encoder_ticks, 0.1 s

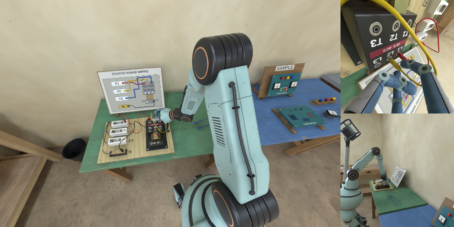R joints 3 33 128 -58 -49 8, 485 134 99, 54 61 -58, 34 47 81, 26, tips 0 29 102, 15 8 147, -15 9 146. Torso joints 277. Base. Head -20 53. Camera 42 185 718, 56 -20 -80, -34 -94 0
2079,2429,3508,1388,1494,2134,26,0,29,102,15,8,147,-15,9,146,277,0,0,2048,1823,2652

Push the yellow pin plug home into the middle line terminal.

2079,2429,3508,1388,1494,2134,13,0,29,102,2,1,142,-3,2,142,277,0,0,2048,1823,2652
